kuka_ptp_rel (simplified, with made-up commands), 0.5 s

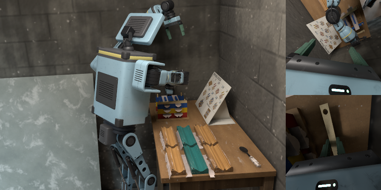R joints 87 -7 -99 60 89 -75 101, 445 99 35, -12 7 -99, 56 83 0, 19. L joints 142 -1 -74 61 117 -103 83, 383 -82 589, 14 -25 -96, -13 96 -26, 110. Torso joints 502. Base. Camera -1063 -1613 877, 56 76 -32, 79 -61 -5

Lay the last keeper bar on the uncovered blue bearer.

R: PTP_REL {A1 9.85, A2 8.48, A3 4.24, A4 17.99, A5 5.21, A6 -6.33, A7 9.25}
R: GRIP(0.0)
L: PTP_REL {A1 -0.32, A2 0.02, A3 -0.11, A4 0.06, A5 -0.03, A6 0.12, A7 -0.04}
SET_torso({t1 1.0})
